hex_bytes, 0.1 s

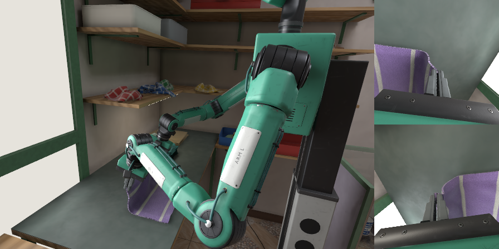R -145 467 951, -35 94 0, 90 33 -29, 4. L -206 469 707, -28 94 18, -93 -32 21, 3. Base. Camera 1387, 1 28 96, 100 -5 0

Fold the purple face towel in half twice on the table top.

80689F7A08AA8017FAF6C7FA76379E76F80A7F9F7F800800800
